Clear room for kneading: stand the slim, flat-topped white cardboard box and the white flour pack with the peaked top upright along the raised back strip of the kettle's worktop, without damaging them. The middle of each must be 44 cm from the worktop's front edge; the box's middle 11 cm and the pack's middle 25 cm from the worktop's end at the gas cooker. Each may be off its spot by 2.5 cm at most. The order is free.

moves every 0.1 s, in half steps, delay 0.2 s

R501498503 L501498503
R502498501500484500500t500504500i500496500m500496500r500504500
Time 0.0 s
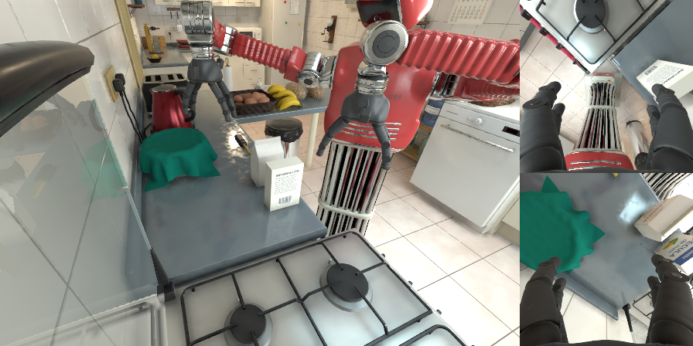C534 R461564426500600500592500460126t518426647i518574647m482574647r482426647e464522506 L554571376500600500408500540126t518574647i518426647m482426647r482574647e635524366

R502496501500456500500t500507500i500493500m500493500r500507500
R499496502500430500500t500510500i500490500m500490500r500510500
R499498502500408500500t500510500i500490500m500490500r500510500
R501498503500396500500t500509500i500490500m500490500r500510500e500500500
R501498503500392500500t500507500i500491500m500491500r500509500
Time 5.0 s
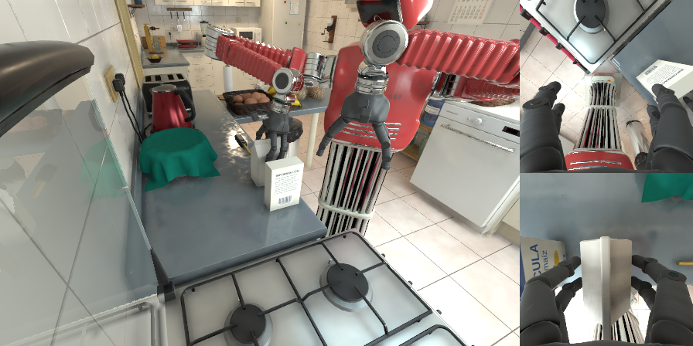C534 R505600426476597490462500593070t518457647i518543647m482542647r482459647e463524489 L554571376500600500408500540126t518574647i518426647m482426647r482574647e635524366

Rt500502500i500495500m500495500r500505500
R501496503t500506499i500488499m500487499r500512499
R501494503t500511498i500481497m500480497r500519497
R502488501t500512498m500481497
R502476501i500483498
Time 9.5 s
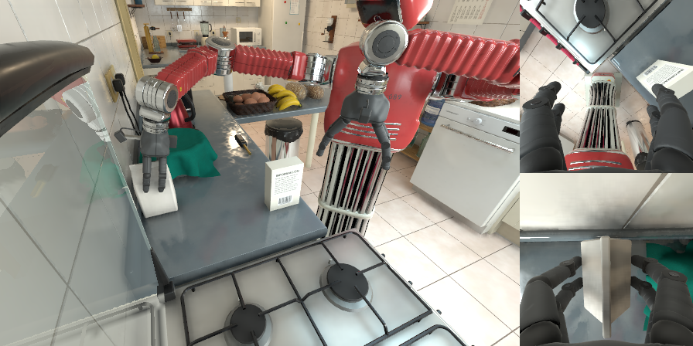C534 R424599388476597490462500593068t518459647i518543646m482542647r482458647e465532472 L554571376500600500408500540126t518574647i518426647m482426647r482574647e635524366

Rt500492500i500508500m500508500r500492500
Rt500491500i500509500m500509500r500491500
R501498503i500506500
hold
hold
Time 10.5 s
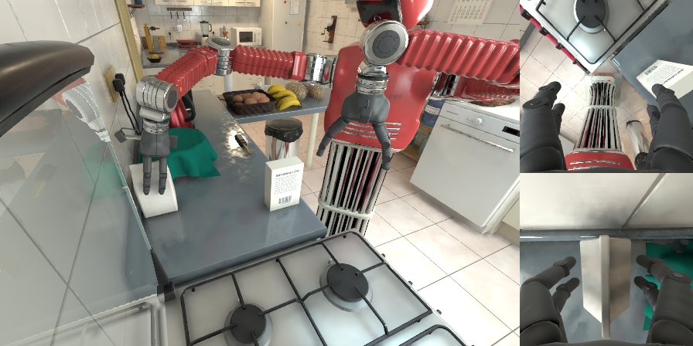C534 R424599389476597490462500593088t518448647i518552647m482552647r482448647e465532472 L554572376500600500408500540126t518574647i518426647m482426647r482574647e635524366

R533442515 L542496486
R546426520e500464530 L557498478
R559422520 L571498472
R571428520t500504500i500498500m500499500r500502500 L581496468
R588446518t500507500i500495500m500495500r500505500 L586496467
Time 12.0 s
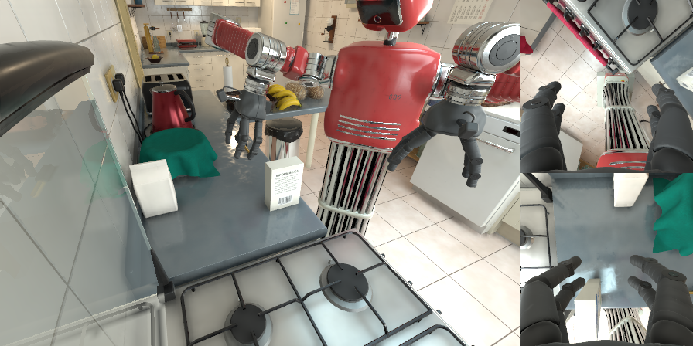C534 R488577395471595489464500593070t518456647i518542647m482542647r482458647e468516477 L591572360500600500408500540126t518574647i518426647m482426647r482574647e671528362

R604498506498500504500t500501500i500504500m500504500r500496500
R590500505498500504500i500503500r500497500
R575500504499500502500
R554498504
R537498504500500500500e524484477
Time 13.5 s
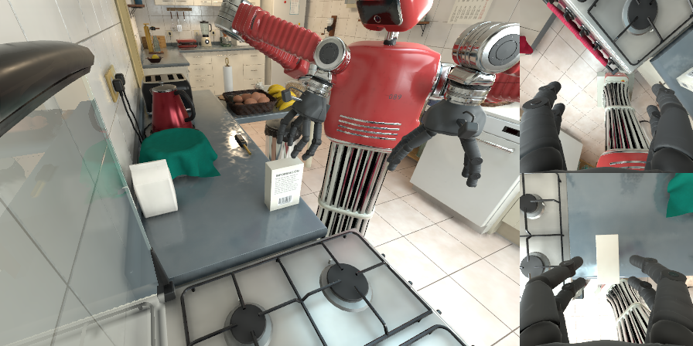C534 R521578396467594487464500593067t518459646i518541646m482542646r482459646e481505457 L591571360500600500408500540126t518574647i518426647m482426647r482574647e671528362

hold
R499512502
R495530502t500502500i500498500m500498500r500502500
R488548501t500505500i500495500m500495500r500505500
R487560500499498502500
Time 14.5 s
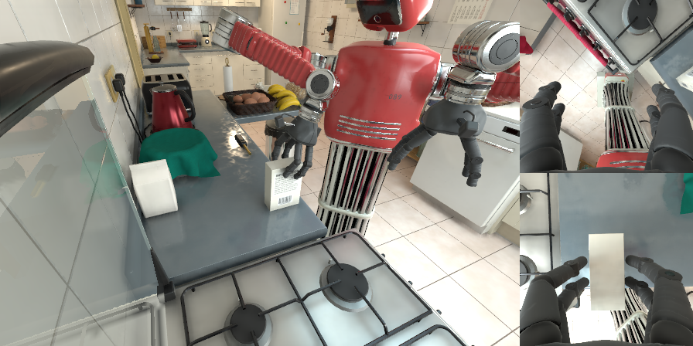C534 R517594395466593487463500593053t518466646i518535646m482535646r482465646e478513454 L591571360500600500408500540126t518574647i518426647m482426647r482574647e671528362

Rt500504500i500495500m500495500r500505500
Rt500504500i500495500m500495500r500505500
Rt500504500i500495500m500495500r500505500
Rt500501500i500498500m500498500r500502500
Rt500504499i500493498m500493498r500507498
Rt500508498i500487497m500487497r500512497
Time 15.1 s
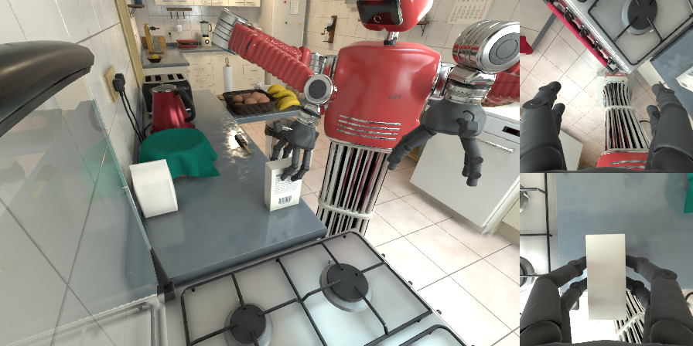C534 R517596395466593487463500593042t518471647i518530647m482530647r482471647e478513454 L591571360500600500408500540126t518574647i518426647m482426647r482574647e671528362

Rt500509497i500486496m500486496r500514496
R501494503
R501490503t500508498
R502478501
R502468501
R502470501
R501476503
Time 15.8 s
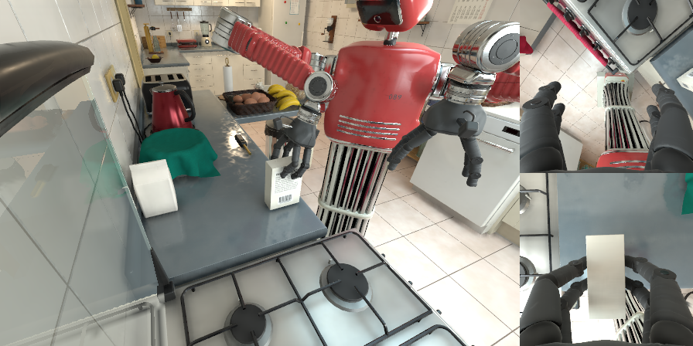C534 R517595395466593487463500593040t518472646i518528646m482528646r482472646e478513454 L591571360500600500408500540126t518574647i518426647m482426647r482574647e671528362

R501484503
hold
hold
hold
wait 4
R485496494
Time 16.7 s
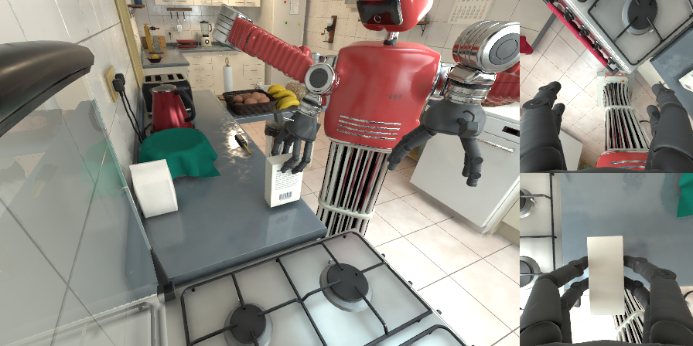C534 R517590395466593487463500593040t518472646i518528646m482528646r482472646e478511456 L591571360500600500408500540126t518574647i518426647m482426647r482574647e671528362

R466496484
R442494473
R424492464
R413492458
R408492455e488512514
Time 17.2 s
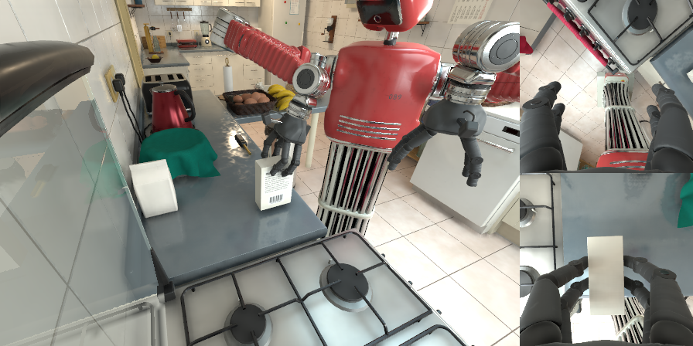C534 R507590390466593487463500593040t518472646i518528646m482528646r482472646e476513458 L591571360500600500408500540126t518574647i518426647m482426647r482574647e671528362

R406492454e491512509
R406490454e494512503
R406490454
R409490454
R409492454
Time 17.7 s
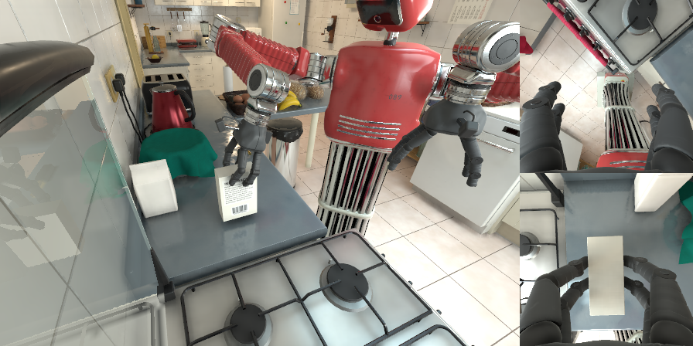C534 R483589379467593487463500593040t518472646i518528646m482528646r482472646e473517461 L591571360500600500408500540126t518574647i518426647m482426647r482574647e671528362

R409492454
R407490453
R406490454
R411492455
R419496457
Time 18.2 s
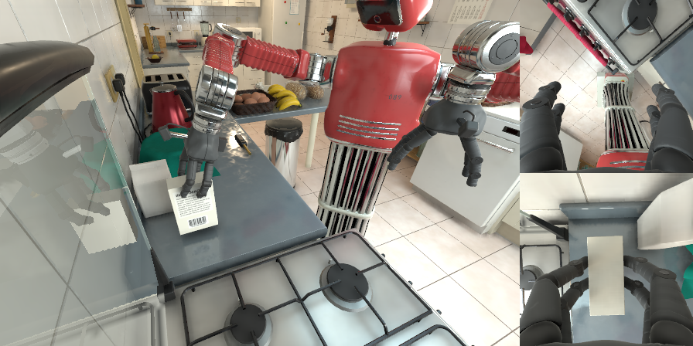C534 R454588365467594487463500593040t518472646i518528646m482528646r482472646e474522455 L591571360500600500408500540126t518574647i518426647m482426647r482574647e671528362

R435508465
R454520475
R477520488
R493516496 L503496504
R503508499
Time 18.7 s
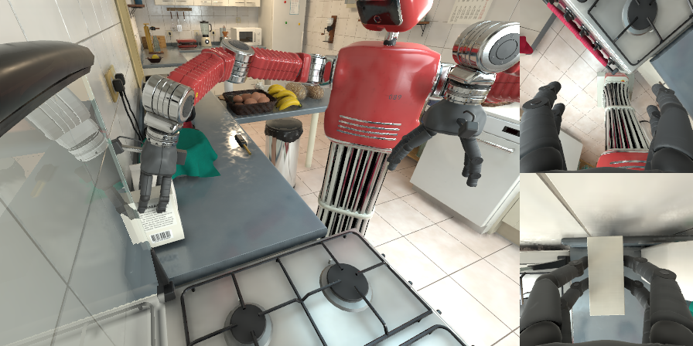C534 R436591356467594487463500593040t518472646i518528646m482528646r482472646e480531442 L591571360500600500408500540126t518574647i518426647m482426647r482574647e671528362

R504500502
hold
hold
hold
R502494501
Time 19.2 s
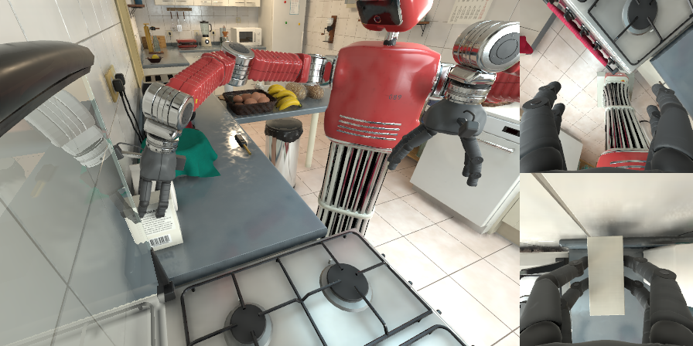C534 R435594356466593487463500593040t518472646i518528646m482528646r482472646e480533442 L591571360500600500408500540126t518574647i518426647m482426647r482574647e671528362

R502496501t500504499i500494499m500494499r500507499
R502498501t500499500i500499500m500499500r500501500
Ri500501500m500501500r500499500
hold
Rt500499500i500501500m500501500r500499500
Ri500501500m500501500r500499500
R506492506t500495500i500505500m500505500r500495500
R514482508t500492500i500510500m500509500r500491500
R529468513t500489500i500511500m500511500r500489500
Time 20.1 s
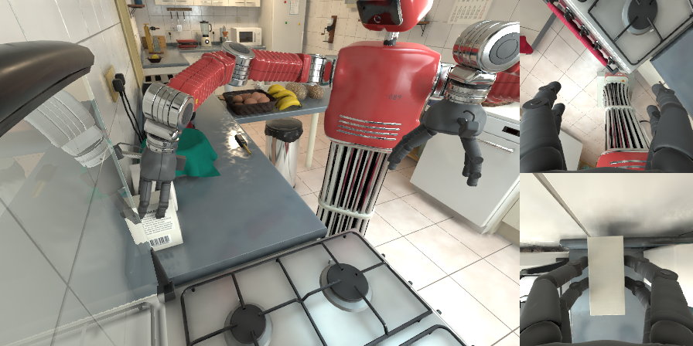C534 R436594356466593487463500593045t518470646i518530646m482531647r482470647e480533441 L591571360500600500408500540126t518574647i518426647m482426647r482574647e671528362

R545452522t500488500i500512500m500512500r500488500e487456532
R558444527t500490500i500510500m500510500r500489500
R568444530
R573450532
R577456534
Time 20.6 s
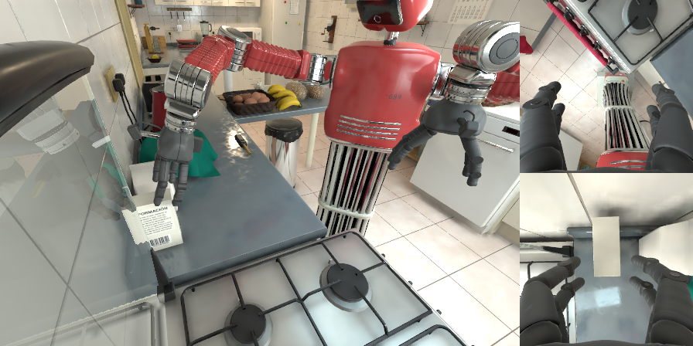C534 R447583360466593486463500593075t518454646i518545647m482545647r482455647e478524449 L591571360500600500408500540126t518574647i518426647m482426647r482574647e671528362

R573462532
R561470526
R547478518
R534482513
R519488510
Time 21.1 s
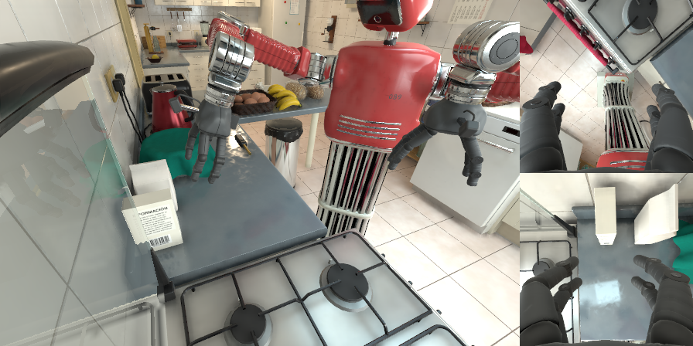C534 R466574367466593486463500593079t518453646i518547647m482547647r482453647e476515457 L591571360500600500408500540126t518574647i518426647m482426647r482574647e671528362

hold
hold
hold
hold
hold
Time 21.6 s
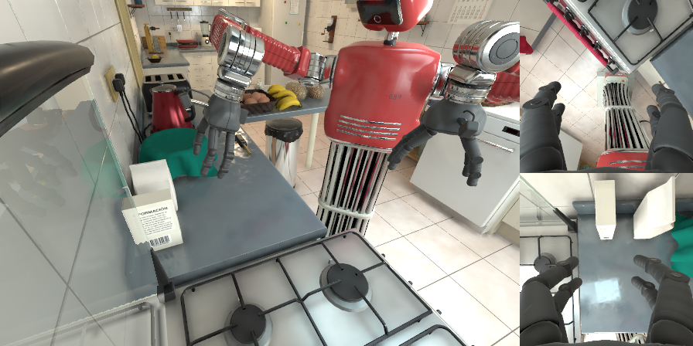C534 R469572369466593487463500593079t518453646i518547647m482547647r482453647e476514458 L591571360500600500408500540126t518574647i518426647m482426647r482574647e671528362

hold
hold
hold
hold
hold
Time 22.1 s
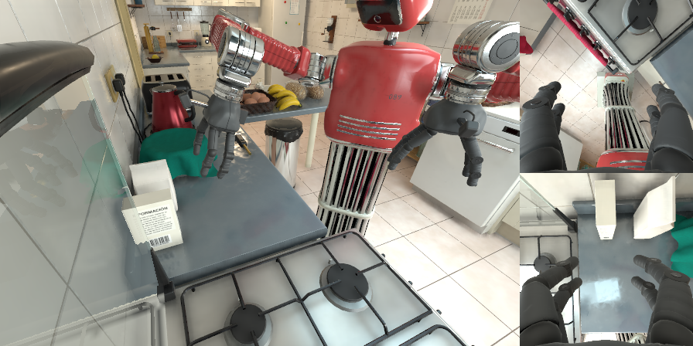C534 R469572369466593487463500593079t518453646i518547647m482547647r482453647e476514458 L591571360500600500408500540126t518574647i518426647m482426647r482574647e671528362

hold
hold
hold
hold
hold
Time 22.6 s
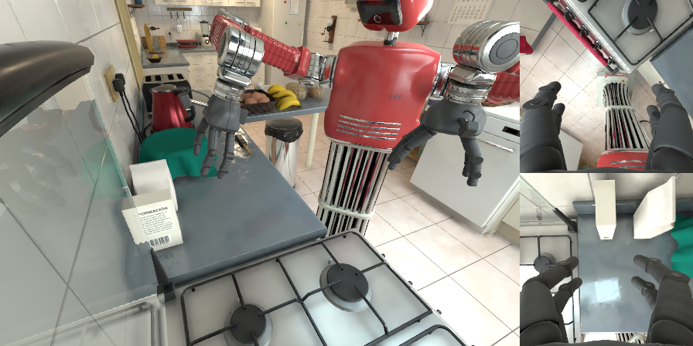C534 R469572369466593487463500593079t518453646i518547647m482547647r482453647e476514458 L591571360500600500408500540126t518574647i518426647m482426647r482574647e671528362

done
